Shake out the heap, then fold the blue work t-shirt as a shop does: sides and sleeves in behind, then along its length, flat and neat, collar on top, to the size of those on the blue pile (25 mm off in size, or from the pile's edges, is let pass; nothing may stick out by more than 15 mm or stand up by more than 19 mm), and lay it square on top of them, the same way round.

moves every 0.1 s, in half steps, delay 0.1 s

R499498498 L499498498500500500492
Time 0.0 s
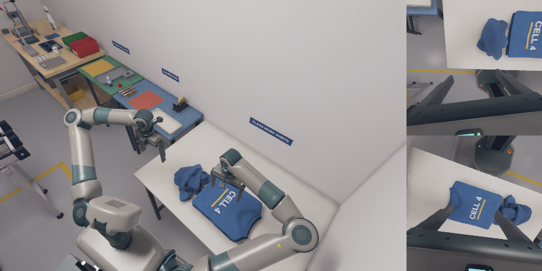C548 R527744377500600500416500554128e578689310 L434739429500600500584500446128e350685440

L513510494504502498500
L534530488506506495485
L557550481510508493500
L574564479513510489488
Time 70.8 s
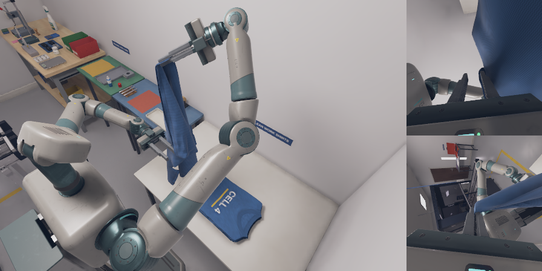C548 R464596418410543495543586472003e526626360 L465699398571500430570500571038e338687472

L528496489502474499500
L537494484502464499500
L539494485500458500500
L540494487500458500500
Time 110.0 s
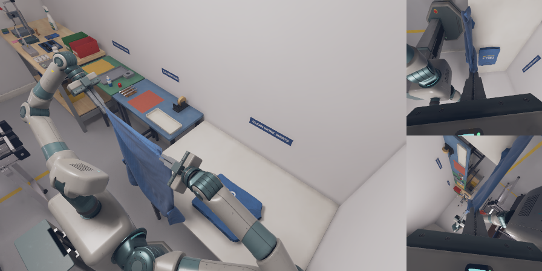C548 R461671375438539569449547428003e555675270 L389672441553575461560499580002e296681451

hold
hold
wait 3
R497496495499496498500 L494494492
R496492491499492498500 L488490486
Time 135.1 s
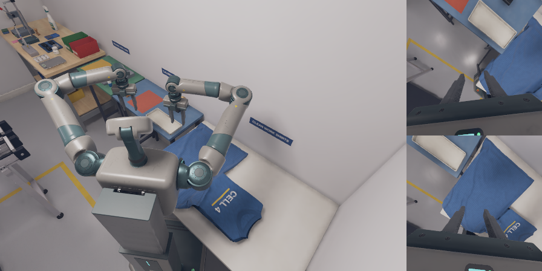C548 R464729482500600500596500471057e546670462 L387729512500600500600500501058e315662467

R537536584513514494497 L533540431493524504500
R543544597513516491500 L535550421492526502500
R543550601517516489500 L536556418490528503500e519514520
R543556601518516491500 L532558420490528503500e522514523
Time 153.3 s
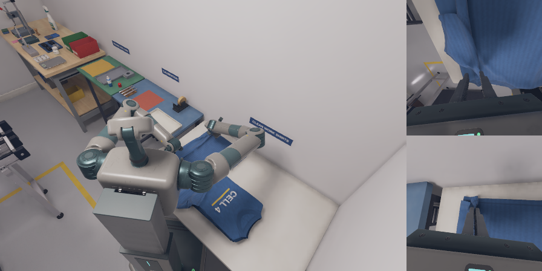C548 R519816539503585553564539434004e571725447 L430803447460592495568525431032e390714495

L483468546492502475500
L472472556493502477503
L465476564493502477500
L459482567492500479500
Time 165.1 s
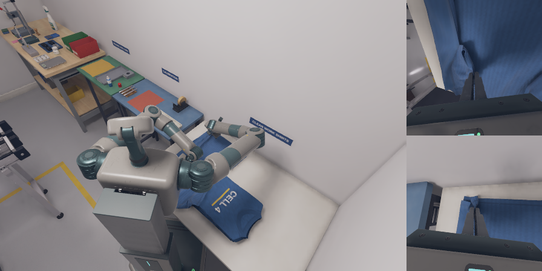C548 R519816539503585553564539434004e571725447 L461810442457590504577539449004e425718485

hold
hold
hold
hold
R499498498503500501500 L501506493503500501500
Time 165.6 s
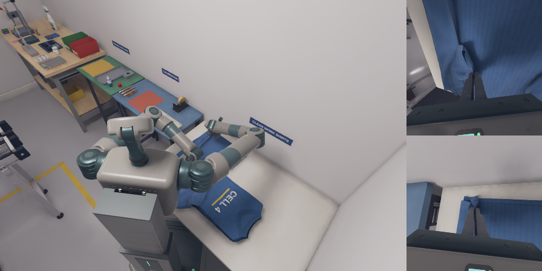C548 R519816539503585553564539434004e571725447 L461810442457590505576539449004e425719484

R500500496506500504500 L503516488504500505500
R500502496507500505500 L503522483505500506500
R502502495505500506500 L503522483505500506500
L503516488
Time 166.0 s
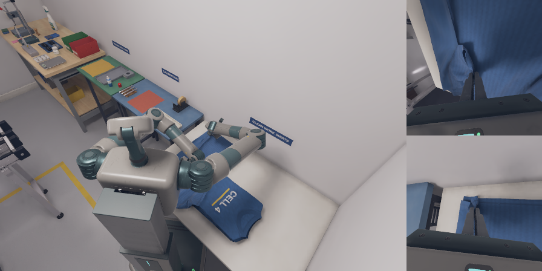C548 R519816539501584555563542435004e572726445 L462813440455589507575542449004e428720482

R497498499503500501500 L499508494501500502500
hold
hold
hold
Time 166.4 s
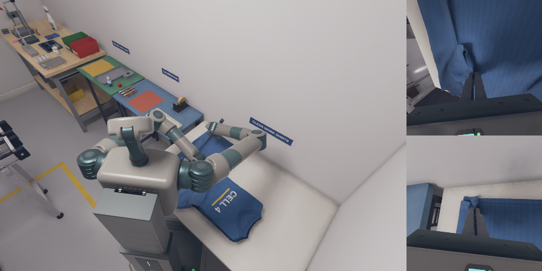C548 R519816539500583556563544436004e573727444 L462815439454588507575543450004e431722480

hold
R499498498500500500518 L499498498500500500518
hold
hold
hold
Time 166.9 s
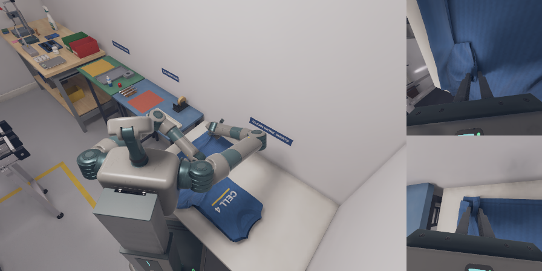C548 R519816539500583556563544436022e573727444 L462815439454588507575543450022e431722480

R498498496
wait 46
R505496491 L504498489
R517494480500500500504e514490488 L511494477500500500503
R524488472499500498500 L519486466
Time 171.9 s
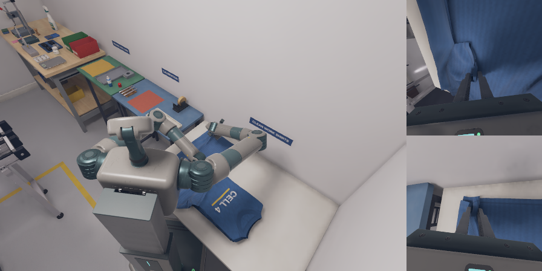C548 R520816538500583556563544436022e573727444 L463815438454588507575543450022e431722480

R526478467496500497503 L523478464498500496505
R519458471493500495500 L523462469496504493500
R514442473491500491500 L517444476493506490500
R503428479488500488500 L510432484492508488500
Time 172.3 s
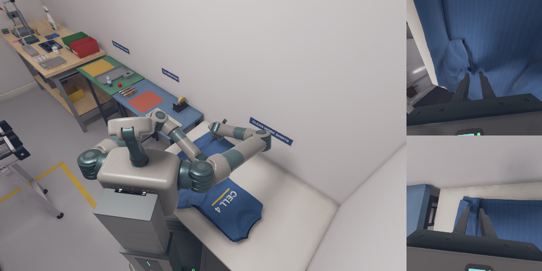C548 R524812533502584554564541435029e577723441 L467810433456589507575541448028e434722478

R499424480486500489504e500440513 L505428488491506487504
R495424480482500491500 L503428492490506485500
R492428479480498492500 L501430497489506483500
R489430478480498492500 L496432502489506483500
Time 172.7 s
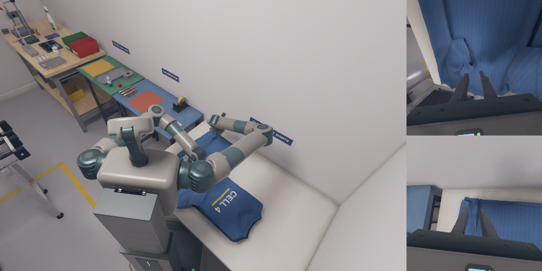C548 R524800530507588547566531432033e578714442 L468798431464593503576532443032e431715481

R489430477480498492503 L493434504488506484503
R487430478480498492500 L490434507488506484500
R488430475479500493500 L487434511489506483500e441460529
R487430473479500493500 L483434515490506485500
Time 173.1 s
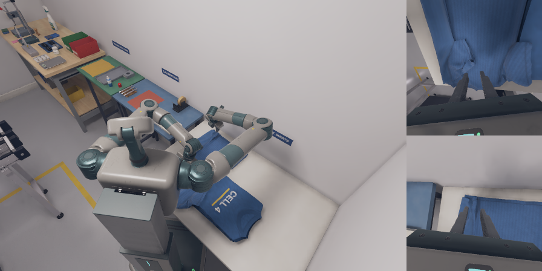C548 R523788527510592537568520430036e576705445 L468787432474596498576520439035e423708486

R486428471480500492503e477448522 L480434519490506485504
R484428472480498492500 L477436520489506483500
R484430472480498492500 L474436524489506483500
R485440474481498494500 L474444524490506485500
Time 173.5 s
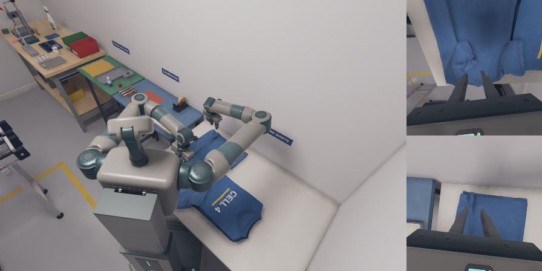C548 R521776522515596526569509428039e573696448 L464776436484598493576508435039e411702491

R487450478486500494500 L476454523492504488500
R492466484489500496500 L483470515
L490484507498502496500
hold
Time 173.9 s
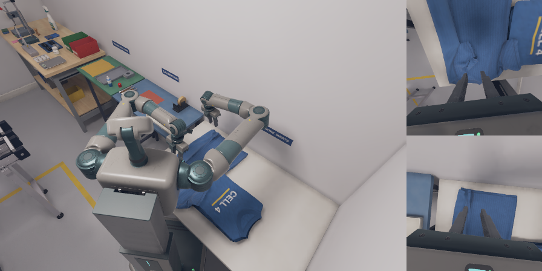C548 R519768519518597518570500428039e570691450 L461768439490599489574500433039e399699494

hold
hold
hold
hold
hold
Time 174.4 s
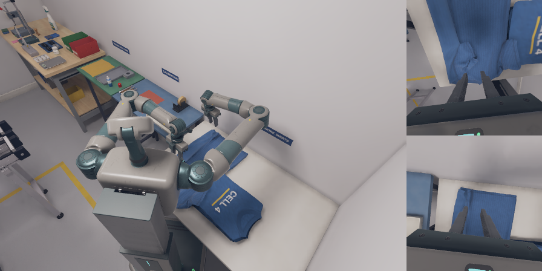C548 R519768519517597517570500428039e569690451 L461768440490599489574500433039e398699495

R496498497
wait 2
R502514513502500499461 L496518502500500500461
R506534530 L494540505
R513558549501500497500 L494564510502500499500
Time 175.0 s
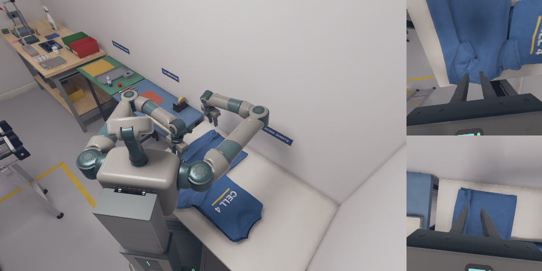C548 R519769520518597517570500428022e569690451 L461770440490599489574500433016e398699495

R516570559503500496500 L493578512
R516580559e468546531 L494586510503500496500
R516582555e469546528 L495588507503500496500
R515584548505500497500 L495588504505500496500
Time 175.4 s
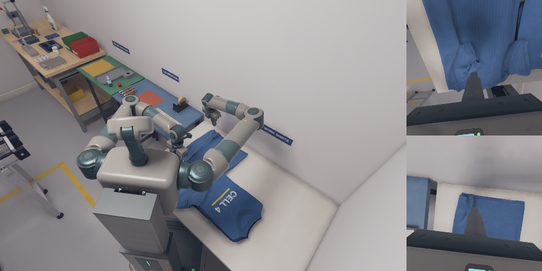C548 R522782530519597518569499428000e565697455 L460783442491599490574500433000e396708495

R514586542 L495590503
R513588536505500496500 L496590502503500496500
R512588530 L496590502503500496500
R511592522 L497588499
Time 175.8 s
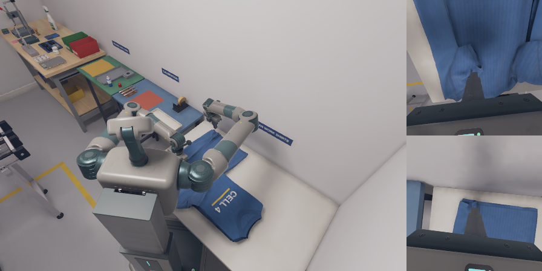C548 R525797537520596519569500428000e560706459 L460799443492599491574500433000e395719494

R508590516504498498500 L497586495
R506584508 L498578492
R504570505 L497564490
R504544498 L498540487
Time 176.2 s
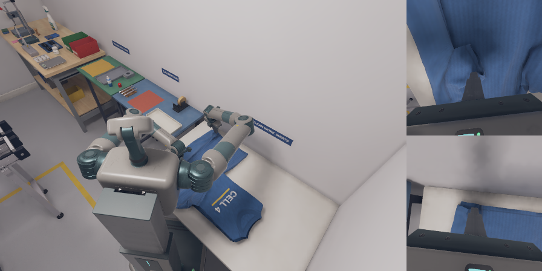C548 R527813540521596520570500428000e557715461 L459814442493599492574500433000e394729492

R505520496 L497518481
R506504490 L499504476
R509500487e505496497 L498500468
R511500486 L499500465
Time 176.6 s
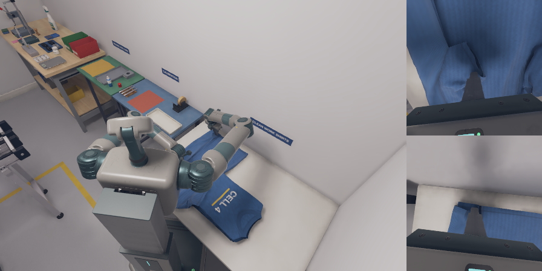C548 R528818540521596521570500429000e556719460 L459818439493599492574500433000e395733490

R509498487 L499498462
R509498487 L500498464
R509498487 L500498464
R511498486 L499500465
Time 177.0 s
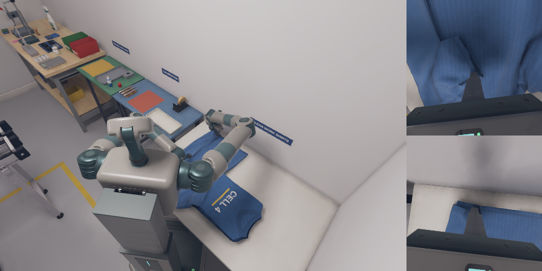C548 R530818538521595521570500429000e558718459 L460818433493599492574500433000e398735489

R511498486 L499498465
R509498487 L499498465
R509498487 L499498465
R507498488 L499498467
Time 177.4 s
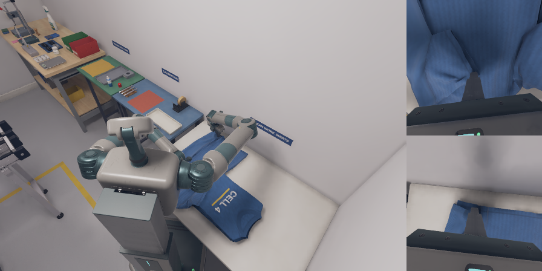C548 R532818536521596521570500429000e561718457 L460818428493599492574500433000e402737488

R508494489 L499494471
R504472489 L499476476
R501448488500500500510 L498454479500500500510
R497422486500500500508 L499428485500500500508
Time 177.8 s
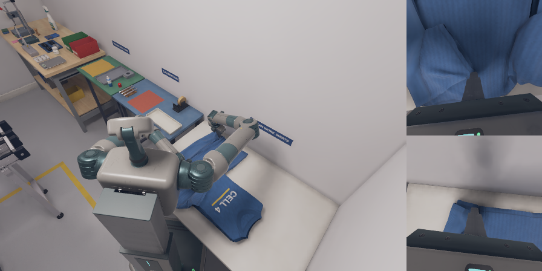C548 R533816534521595521570500429000e563717456 L460816423493599492574500433000e405738487

R495408480498500501505 L499414489498500501515
R490400476 L500406496
R485400469496500502510e517442489 L502404504499500503509
R481400465 L503404510497500504500
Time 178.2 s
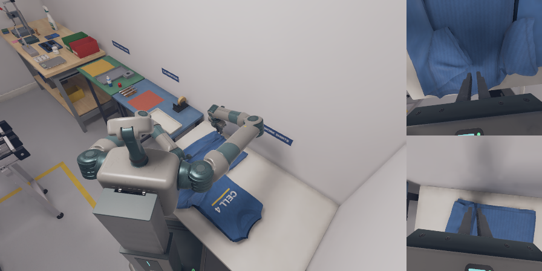C548 R532801531521596521570500429024e567709453 L460801422493599492574500433024e408730488

R476402460497500504509 L504404518497500504509
R473404453495502504500 L505404524497500504500
R469408451495502504507 L507406532497500504507
R467416451 L509414536
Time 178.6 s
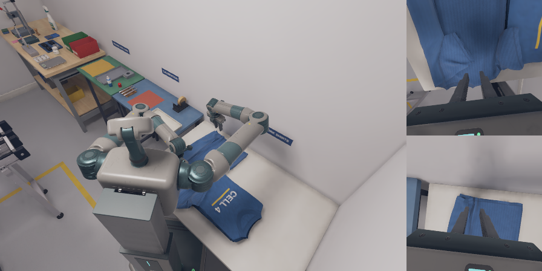C548 R529784524519596519570501428040e571699450 L462785425491599490574500433040e408719491

R469430455496500502500 L506428535496500502500
R478454469 L502452523498500501500
L501476511
hold
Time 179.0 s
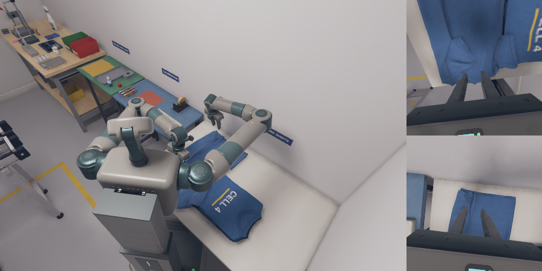C548 R524773517518597518570500428040e573693448 L463773430490599489574500433040e405710493

hold
hold
hold
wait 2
L496500500
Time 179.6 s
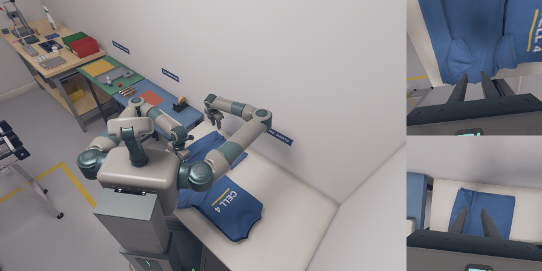C548 R524773517518597517570500428040e573693448 L463773431490599489574500433040e406709493

hold
hold
hold
hold
R494516521502500499460
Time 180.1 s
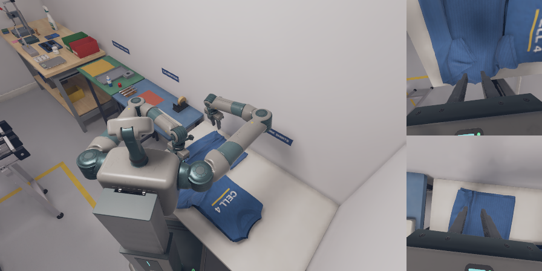C548 R524773517518597517570500428040e573693448 L463773431490599489574500433040e405709493

R493536546
R491560569503500496500e454532547
R491574578
R492584575503500496500
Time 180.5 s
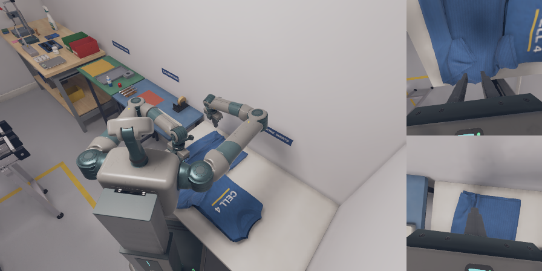C548 R524780525518597518570500428000e569696452 L463773431490599489574500433040e405709493

R495588567505500496500
R497592557
R500596545505500497500
R503598534
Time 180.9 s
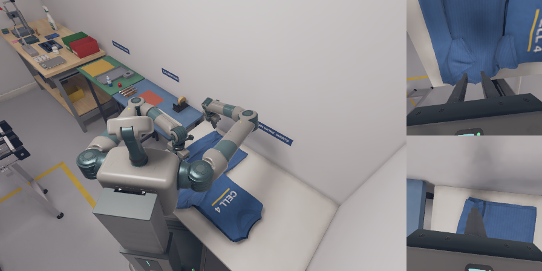C548 R523796537520596519569499428000e560705459 L463773431490599489574500433040e405709493

R503600525504498498500
R503594516504498498500e468556516
R501582511
R495552509
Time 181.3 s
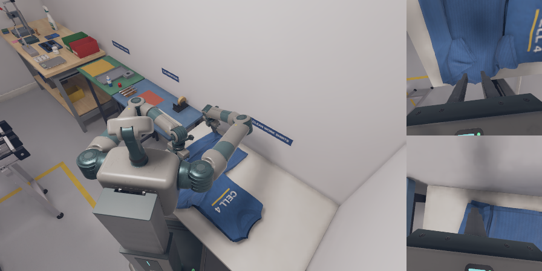C548 R524813541521596520570500428000e554715462 L463773431490599489574500433040e405709493

R489524510
R484504512
R481498516
R479498517
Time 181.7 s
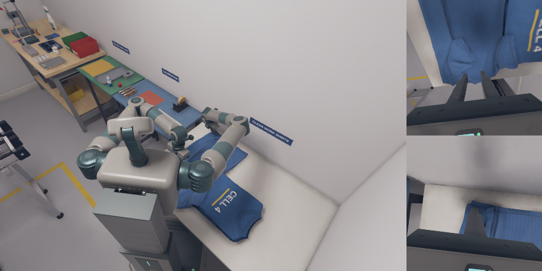C548 R522818544521596521570500429000e551719464 L463773431490599489574500433040e405709493

R479498517
R480498514
R482494513
R487478509
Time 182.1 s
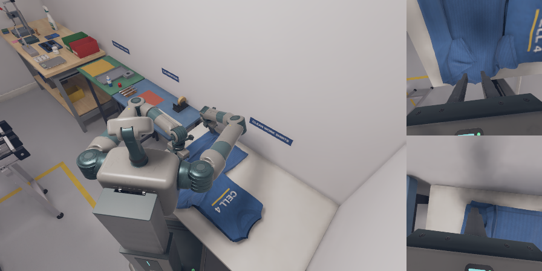C548 R519818547521596521570500429000e547720466 L463773431490599489574500433040e405709493

R491458504
R492434497
R494420492500500500510
R495412485
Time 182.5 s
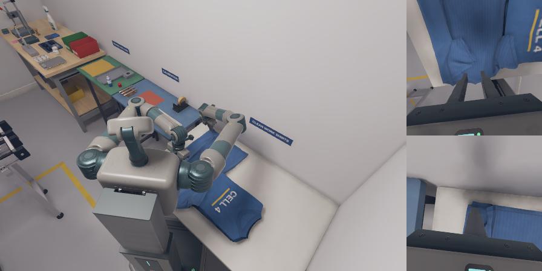C548 R517811548521596521570500429000e547717467 L463773431490599489574500433040e405709493

R496414478498500501508
R498416470496500502500
R504418462496502502506
R506418453e538450477
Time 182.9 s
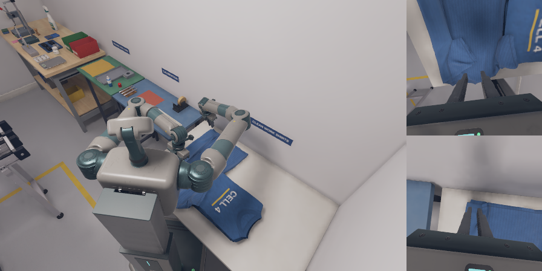C548 R517797544520596520570500429023e551709465 L463773431490599489574500433040e405709493

R510420444496500502507e543448470
R513424436
R516428428497500504507
R518430422
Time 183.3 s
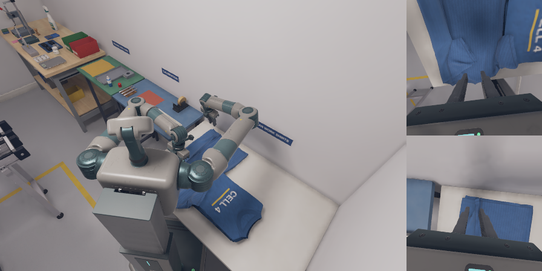C548 R519783534519596519570500429037e559700460 L463773431490599489574500433040e405709493

R519434417496500502504
R519444420496500502500
R515456430
R509472455
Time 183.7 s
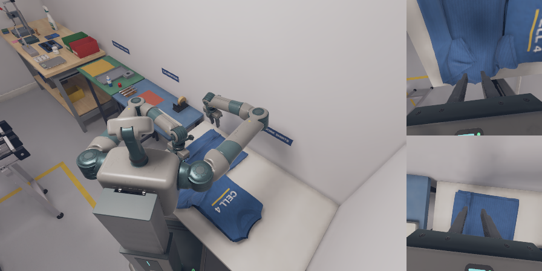C548 R523773521518597518570501429041e570693451 L463773431490599489574500433040e405709493

hold
hold
hold
hold
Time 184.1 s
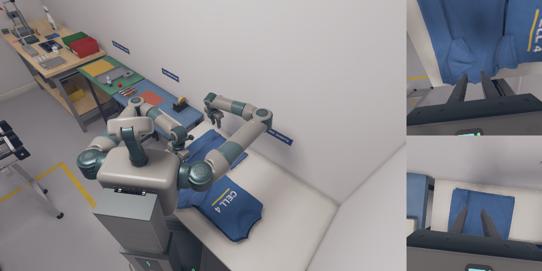C548 R524771517518597518570500428041e573692447 L463773431490599489574500433040e405709493

L498498496
B500500497
B498501488
B497502474
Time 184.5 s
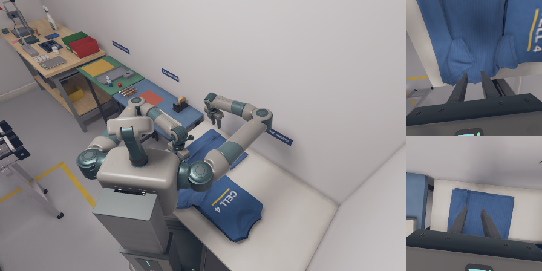C548 R525771517518597517569500428041e573692447 L463773431490599489573500432040e406709493

R500496496 B496503460
B494504448
B493505439
B493506432
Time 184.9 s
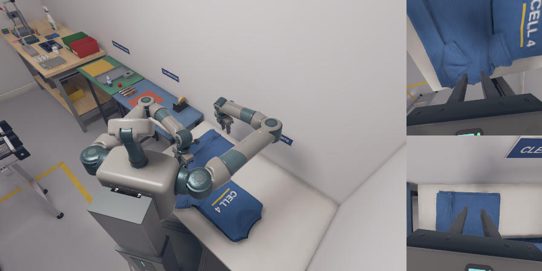C548 R543771501520597515559500419041e580692429 L470773424489599490564500423040e419709494

B492507428
B492507426
B492506426
B492506430
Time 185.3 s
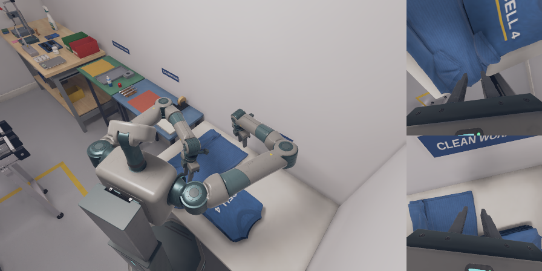C548 R567771472523597510540500409041e588692394 L479773413487599493546500411040e443709491

B493505436
B494505445
B495504456
B497503469
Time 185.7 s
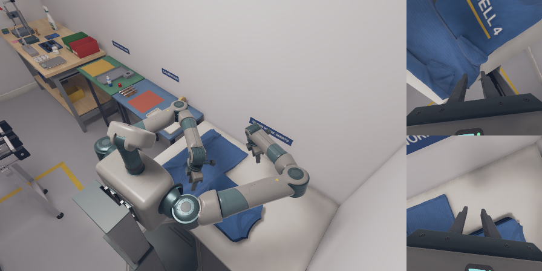C548 R582771443524597506523500403041e588692361 L484773401486599496529500404040e465709485

B499501483
hold
hold
hold
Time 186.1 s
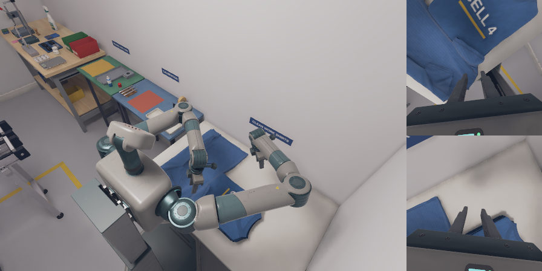C548 R585771436524597505519500402041e586692351 L486773399486599496524500403040e472709482

hold
hold
hold
hold
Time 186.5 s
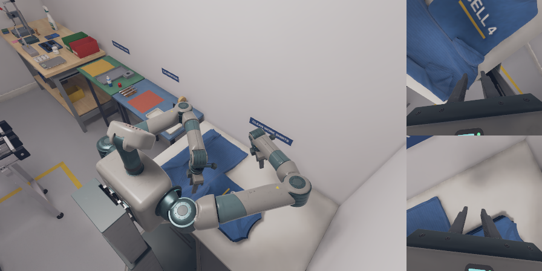C548 R584771436524597505519500402041e587692351 L485773398486599496524500403040e472709482

R497498490499498503500 L494498519501498497500
R498498477497494504500 L489496541502496495500
R497496462496490506500 L486494567503494492500
R494496452497486508500 L485492583505492491500
R490496443496482511500 L487492600505490488500
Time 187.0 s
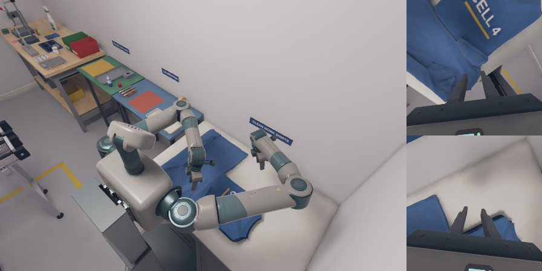C548 R585771433522597504522499402041e587692348 L484773404488599497526500404040e467708487

R486498435495480513500 L490490612505488487500
R483498433494478514500 L495492616506486486500
R476498434494478516500 L501492615506486486497
R473498435494478516500 L508494612508486485500
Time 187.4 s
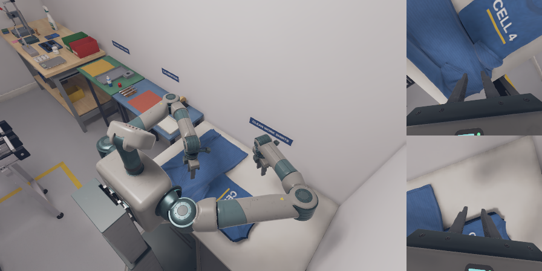C548 R583771423515599504533499405041e588693337 L483772422495600499533500406040e451706500

R470498439494478516500 L514494607508486485500
R467498441492478515500e499500461 L521496601507486483500
R464498444492478515500e499498461 L525496597507486483500
R458498447494482514500 L530496592507486483500
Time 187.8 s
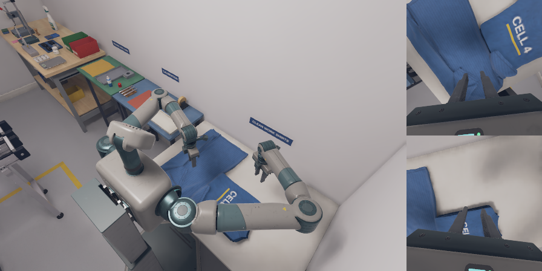C548 R579771412505600502545500411041e588694327 L485771441504600503541501409037e435705509

R453498450493484512500 L534496588508488485500
R445500451492486511500 L539498584508488485500e454498516
R436500456492488511500 L544498581508486485497e465500510
R427502460492488511500 L552500575508486485500e480502505
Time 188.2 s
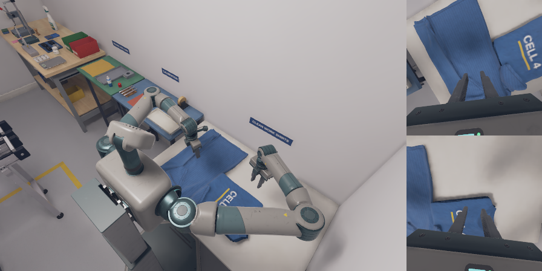C548 R571771403498600498554500416041e588694321 L491771457513599507548500412037e424705513

R421502465492488511500 L562502568508486485500e498504501
R414506471490488512500e503508514 L575506557509486487500
R410506475490488512500e503506525 L587508551509486487500
R409504478492488511500e503498530 L598510541510486488500
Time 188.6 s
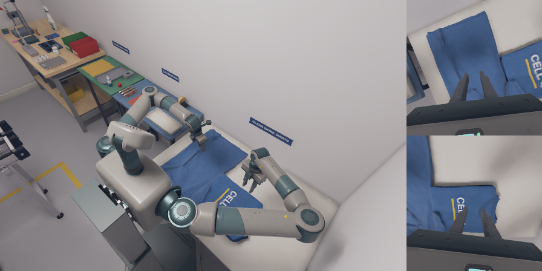C548 R559772397492599493560499420041e588695320 L501772469520597513555500417034e422705513

R406508481492488511500 L604518536510486488500
R408508485492488511500 L610520529509486487500
R410508489492488511500 L612522525509486487500
R414508493494490510500 L613524521509488487500
